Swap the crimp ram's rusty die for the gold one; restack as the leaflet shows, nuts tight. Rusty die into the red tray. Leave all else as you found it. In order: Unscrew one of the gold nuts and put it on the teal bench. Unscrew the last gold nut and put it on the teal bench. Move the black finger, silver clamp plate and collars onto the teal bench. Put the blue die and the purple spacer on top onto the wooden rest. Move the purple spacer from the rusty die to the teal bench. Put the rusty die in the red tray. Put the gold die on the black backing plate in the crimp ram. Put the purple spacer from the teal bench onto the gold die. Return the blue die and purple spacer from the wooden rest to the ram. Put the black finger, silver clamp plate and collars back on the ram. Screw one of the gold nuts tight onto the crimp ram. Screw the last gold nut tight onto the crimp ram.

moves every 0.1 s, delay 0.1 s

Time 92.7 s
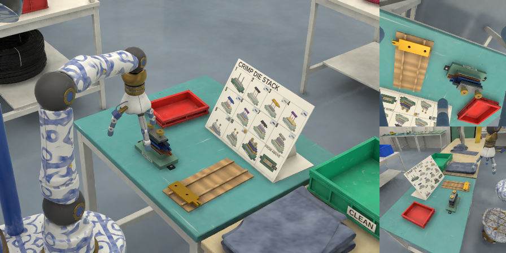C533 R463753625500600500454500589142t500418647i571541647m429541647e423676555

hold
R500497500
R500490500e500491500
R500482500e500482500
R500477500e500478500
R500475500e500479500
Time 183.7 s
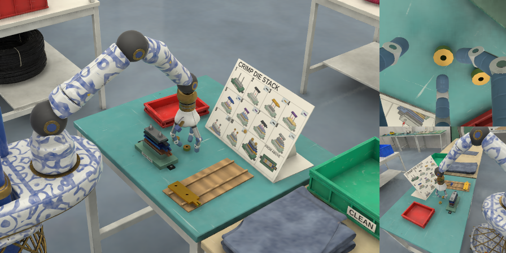C533 R500811700500600499440501580055t500446647i523513646m477513647e458692657

R490468497501531500500
R483460496500540500500
R477457494500546501500
R473456492500549501500
R470459491500548501500
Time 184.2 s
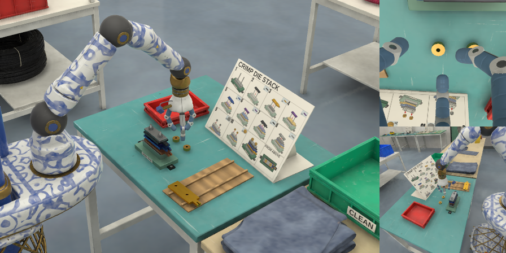C533 R493794698501600500495500600055t500446647i523513646m477513647e445680655

R469469492500542501500
R471480492500536501500
R477497493500530501500
R484511495500526501500
R492516498500519501500
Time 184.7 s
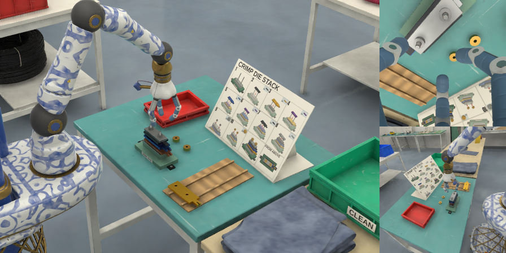C533 R479781693501600500565499576055t500446647i523513646m477513647e428668652

R497513499500513501500
R499507499
R500502500500502500500
hold
hold
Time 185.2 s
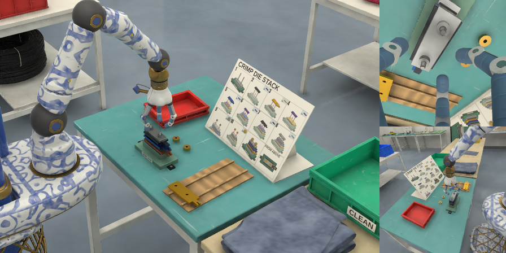C533 R476787692500600500580500560055t500446647i523513646m477513647e429669654

R501506501
R502513502
R501520501
R500524500
R499521499
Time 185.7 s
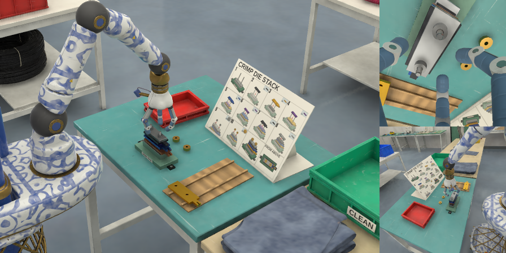C533 R477792693500600500580500560055t500446647i523513646m477513647e431671656

R498514499
R498507499
hold
hold
hold
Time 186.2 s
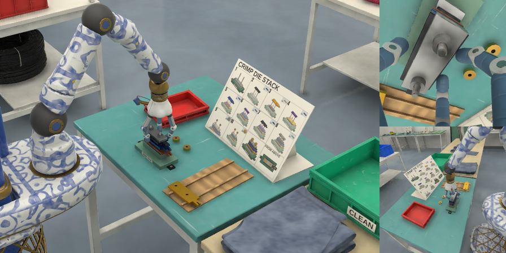C533 R476799692500600500580500560055t500446647i523513646m477513647e434674659

Rt500519500i493496500m506497500
hold
Rt500518500
Rt500519499i496497500m505496499
Rt500520498i495495499m507494498
R502500501t500519497i493492498m509491496
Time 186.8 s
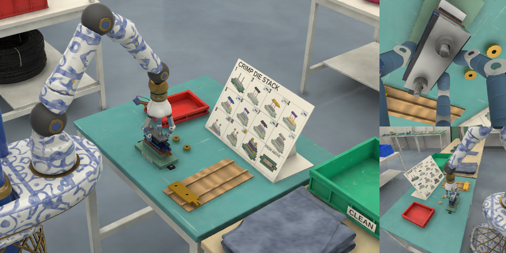C533 R476798692500600500580500560042t500457649i518513648m481513648e434674658

Ri492489497m510488495
Ri491487495m510486494
Ri491485493m509484493
hold
hold
hold
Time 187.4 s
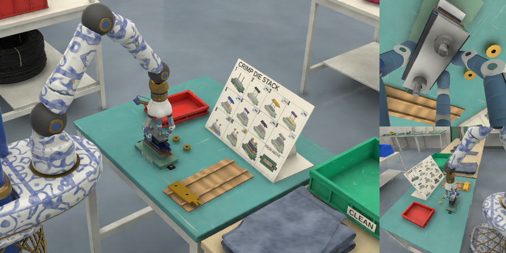C533 R476798692500600500580500560038t500456649i516510647m484510647e434674658

hold
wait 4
R501499500
R501495500
R500489500
R500480500
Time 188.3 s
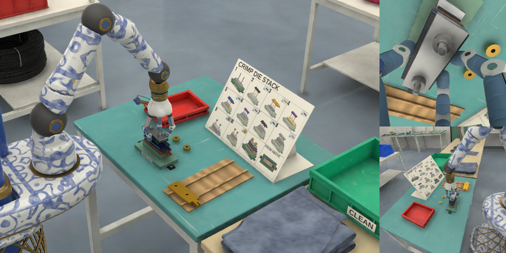C533 R476798692500600500580500560038t500455649i516509647m484509647e434674658

R500473500
R500471500
R500471500
R501473501
R503478502
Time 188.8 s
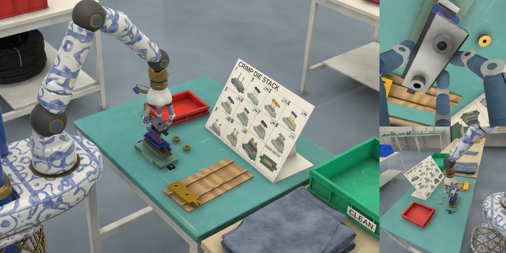C533 R476785692500600501580499560038t500455649i516509647m485509647e428669653

R510492507499500501500
R518507513
R526522519499500501500
R530532522499500501500
R532540523499500502500
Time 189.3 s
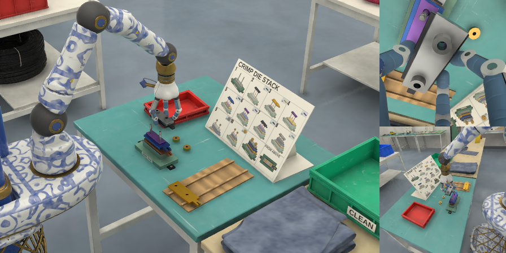C533 R483785698499600499580501560038t500455649i515509647m485509647e433673658

R531544523
R525541518500500500500
R517534512500500500500
R509524506
R503515503
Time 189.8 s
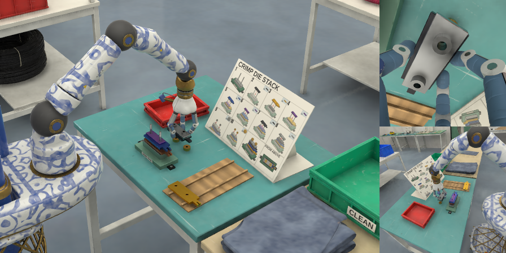C533 R497807709496600497580505560038t500455649i515509647m485509647e450693670

R500506501
hold
hold
hold
hold
R500501499
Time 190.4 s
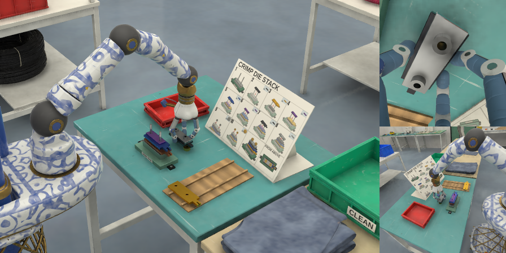C533 R498812709497600498580504560038t500455649i515509647m485509647e452696672

R499503499
R499504499499499499500
R499504500
R499504500
R500503499
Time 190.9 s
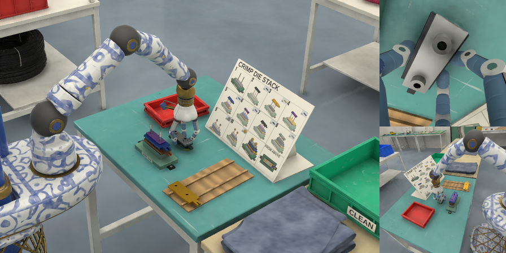C533 R498815709498600497579503561038t500455649i515509647m485509647e452697673

hold
hold
hold
Rt500479498i508504500m492504500
Rt500476498i507504499m493504499
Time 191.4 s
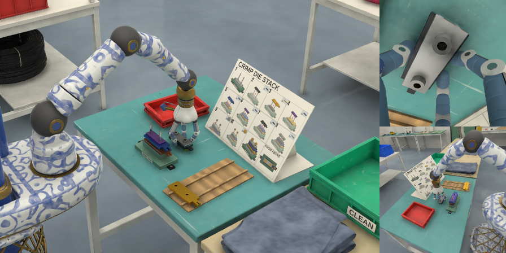C533 R498815709498600497579504561038t500455649i516509647m484509647e452697673

Rt500473497i506504499m494504499
R500501500t500491498i506504500m494504500
Rt500507499i502502500m498502500
Rt500514500i501501501m499500501
Rt500512500i499500501
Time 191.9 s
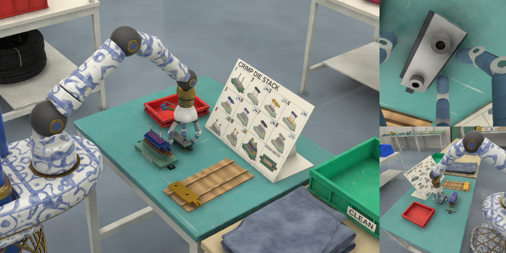C533 R498815709498600497579504561063t500435647i524514646m476514646e452698673

Rt500507500
hold
Rt500502500
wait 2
R501495501
R501488501
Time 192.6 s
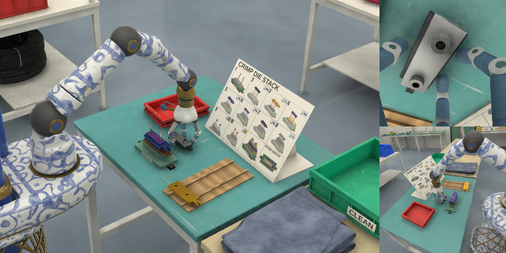C533 R498815709498600497579504561056t500446647i523514647m477513647e452697673

R501477501
R499467499
R491458493501500500500
R482454486501501499500
R473456478
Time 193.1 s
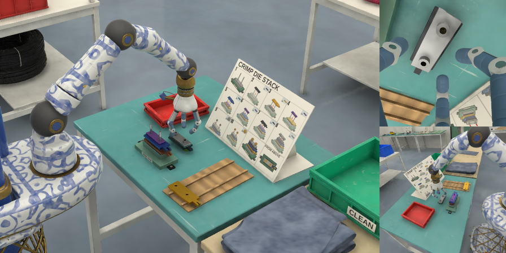C533 R497801708498600498579503561056t500446647i523514647m477513647e447689669

R467463473500500500500
R467474473500500500500
R470487475500500500500
R477502481
R485515488500500501500
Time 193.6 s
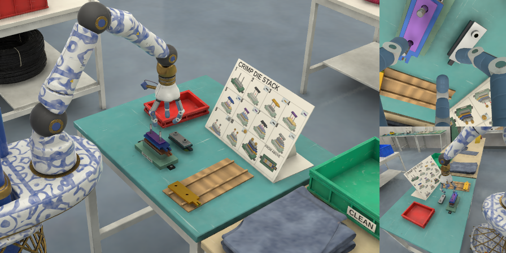C533 R480785694501600500580500560055t500446647i523514647m477513647e430670655

R493523494
R498526498
R500526500500500500500
R500525500
R499520499
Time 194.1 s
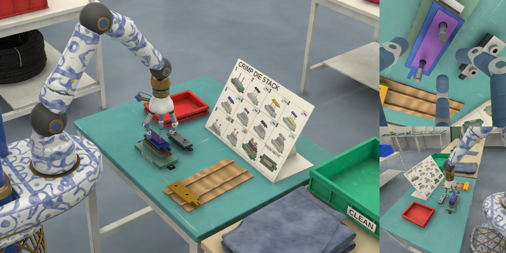C533 R478796692500600500580500560055t500446647i523514647m477513647e434673658

R498514498
hold
R499502499
R500500500
hold
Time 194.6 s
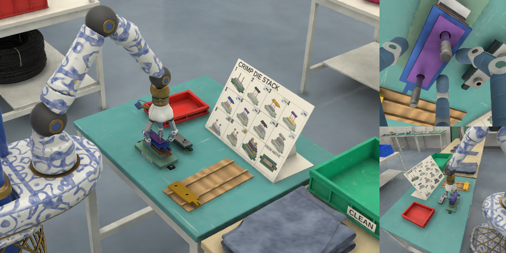C533 R477802691500600500580500560055t500446647i523514647m477513647e437676660

hold
hold
Rt500520500i494496500m507496500
hold
Rt500519500
Rt500520498i496497499m505497499
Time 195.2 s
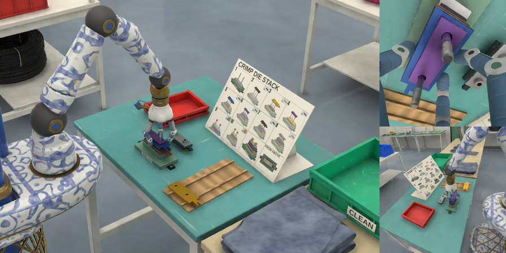C533 R477802691500600500580500560043t500456648i519512648m481512648e437676660

Rt500521497i495495498m506494498
Ri493492496m508492496
Ri492489495m509488495
Ri490486494m510486493
Ri491485494m509484493
hold
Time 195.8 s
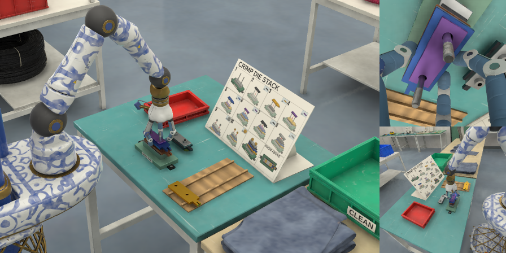C533 R477802691499600499580501560039t500457649i517511647m484511647e437676660

hold
hold
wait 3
R501495501
R501488501
R501479500
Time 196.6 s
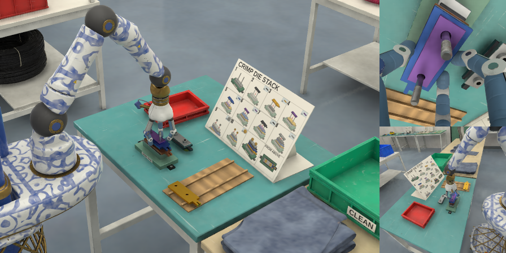C533 R477801691500600500580501560038t500455649i516509647m484510647e436675660

R500473500
R500471500
R500470500
R500469500
R502471499
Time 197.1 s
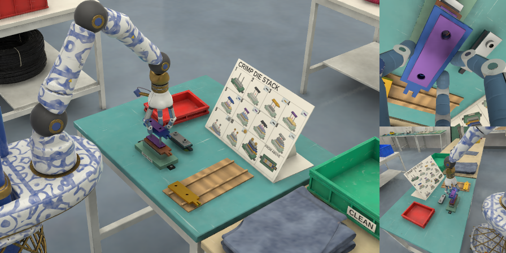C533 R477787691500600500580500560038t500455649i516509647m484509647e430670655

R508476492
R516483484
R526494473499499501500
R535504464
R540513458499499501500
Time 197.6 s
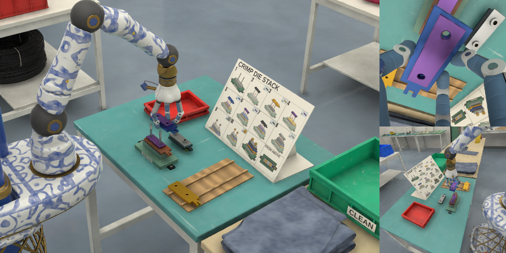C533 R486780683500600499579501561038t500455649i516509647m484509647e428668650

R542518456499499501500
R542523456499498501500
R541526457
R540530459498499500500
R536532462498499500500
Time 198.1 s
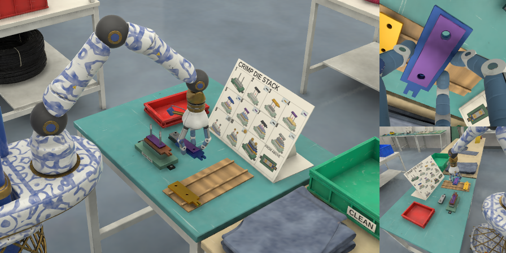C533 R509792660497600498578503563038t500455649i516509647m484509647e446677645

R528532471499499500500
R520529479
R511522489
R504514497499499500500
R500506500
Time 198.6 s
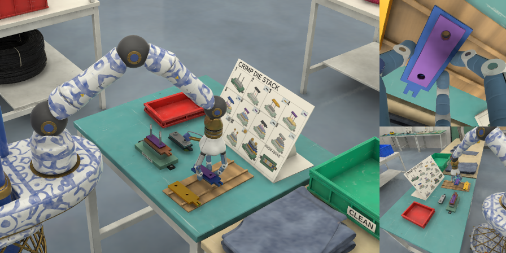C533 R521808648496600497577505564038t500455649i516509647m484509647e461691641

hold
hold
hold
hold
R499503501
R498507501501500500500
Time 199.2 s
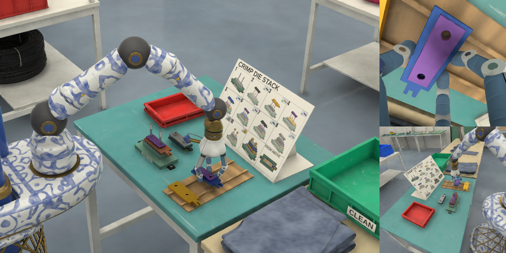C533 R521809648496600497576505565038t500455649i516509647m484509647e462692642

R498511501
R499512500501499501500
R499510501
R500505500
R499501500
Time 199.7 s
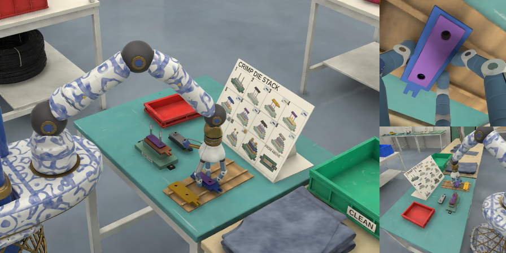C533 R520815649496600498576505565038t500455649i516509647m484509647e465696641

hold
R500499500
hold
Rt500499499i507504500m492505500
Rt500477498i507504499m493504499
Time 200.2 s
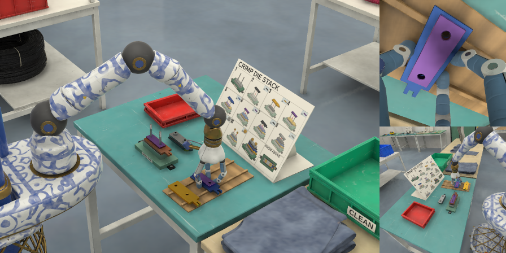C533 R520816649496600498576505565038t500455649i516509647m484509647e465696641

Rt500474498
R499500500t500475496i507504499m493503499
Rt500499498i503501500m498501500
Rt500511500i501500501m500500501
Rt500514501i499499502m501499503
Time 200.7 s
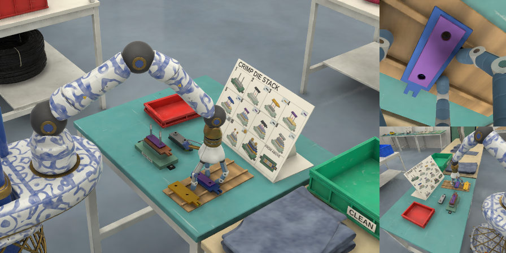C533 R520815649496600498576505565067t500429646i523514645m477514645e465696641

Ri498498502m502498502
Ri499499501m502498502
hold
Rt500501500i500500499m499500499
Rm498501498
Rm495503498
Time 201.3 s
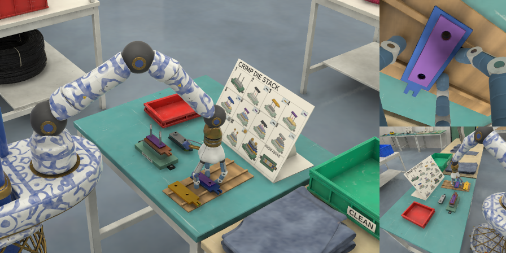C533 R520815649496600498576505565055t500443647i522513647m479512648e465696641

Rm498501499
R501496501m499501500
R502491501m500500501
R502484501t500501500m501500501
R501480500
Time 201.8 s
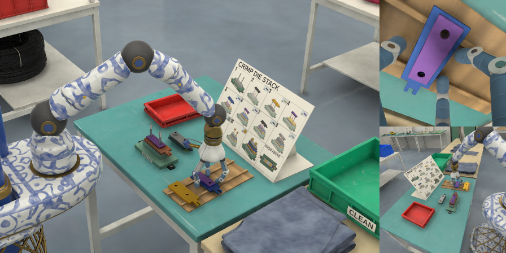C533 R521814649496600498576505565057t500443647i522513646m476514646e464695641

R500482500t500502499
R500487500i501501500
Rt500501500
R500498500
hold
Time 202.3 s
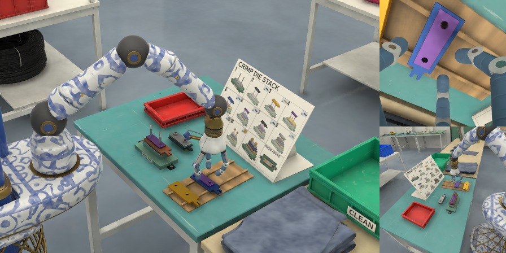C533 R521806649496600498576504565055t500446646i523513646m477514647e461691641

hold
Rt500499500i502501501m497501501
Rt500492502i514508505m486508504
Rt500482502i531518505m469518504
Rt500478500i541523499m459523499
Rt500481498i534520495m465520495
Rt500489498m479512495
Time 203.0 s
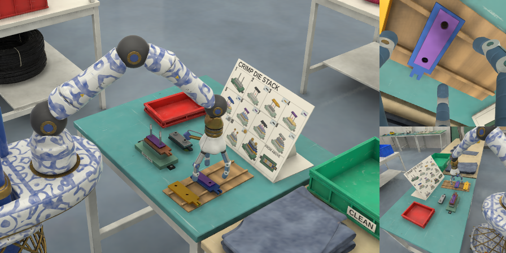C533 R521806649496600498576505565109t500428649i550529652m450529652e461691641

Ri509505497
hold
hold
R497496503500504500500t500509500i495497500m505497500
R492492507500508499500t500513500i490494500m510494500
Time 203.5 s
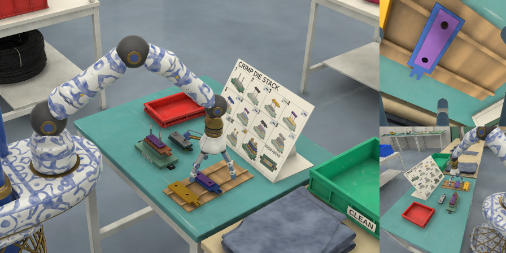C533 R521806649496600498576505565142t500417647i571541647m429541647e461691641

R484486514500515499500i490494500m510494500
R477481522499522499500t500508499i491495499m509495499
R469478529499528499500t500506500i491495500m509495500
R463476535500533499500t500505500i490495500m509495500
R460475537500535500500t500506500i490494500m510494500
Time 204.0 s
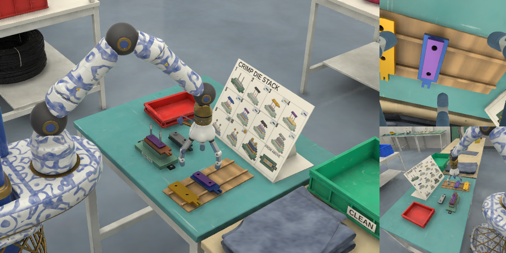C533 R511798658498600498593503537115t500433647i556532647m443533647e451682647

R459477538500535500500t500507500i490494500m510494500
R458479540500536500500t500508500i490494500m510494500
R457481540500536500500t500508500i490494498m510494499
R457485540500536500500t500508499i490494494m510494495
R458490539500535500500t500508500i490494490m510494491
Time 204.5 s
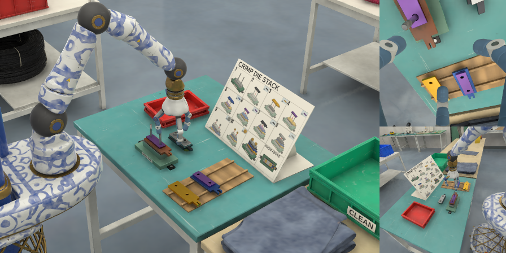C533 R488786678499600499596501471085t500444647i541524646m458524647e430671656

R463498535500532500500t500508500i489494488m511494487
R470506528500527500500t500511496i491495492m510495491
R480516519500521500500t500512492i496498496m504498495
R489522510501516500500t500512488i498499498m503498498
R496524504501509500500t500511490i499499499
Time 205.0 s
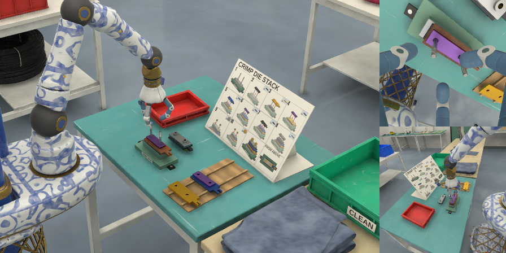C533 R470787694500600499566499425051t500460643i526515633m473516633e419669662

R500523501t500508498i494496497m507496497
R501523500t500496503i499500500m501500500
R500522500t500498500
R499518500t500501496
R500514500t500503497i499499500m501499500
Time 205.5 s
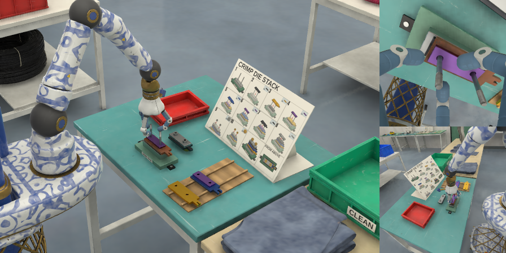C533 R469801696500600500560500420043t500467636i524514632m476514632e425675670

Rt500507497i491494495m509494495
R500502499t500500499i501500500m499500500
Rt500500499
hold
hold
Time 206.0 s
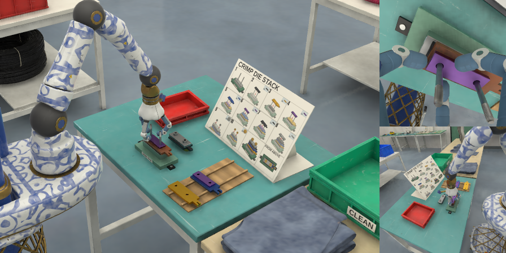C533 R469804695500600500560500420038t500471632i522513631m478513631e426676671

R500502499500499500500
R499504499
R499506499
R499506499
R500505499
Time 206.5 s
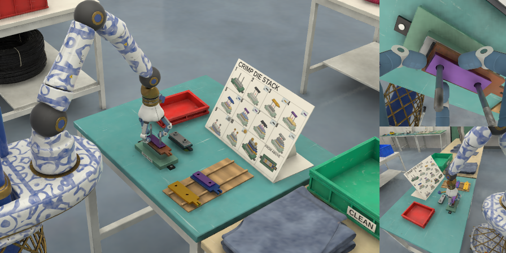C533 R468805695500600500561500421041t500471632i525514632m475514632e427676671

R500504500
hold
R500502500
hold
Ri501500501m499501501
Rt500504500i499499501m501500501
R500501500t500506500i497498501m503498501
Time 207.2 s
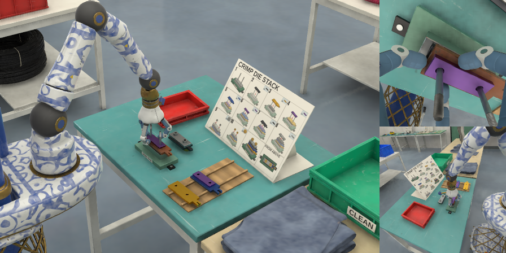C533 R468807695500600500561500421041t500471632i525514632m475514631e427677672

hold
R500501500t500499501i496498501m503498501
Ri496498501m504498501
Ri496498501
R500501500t500499500i499500500m500501500
R500501500t500505498i494497497m506497497
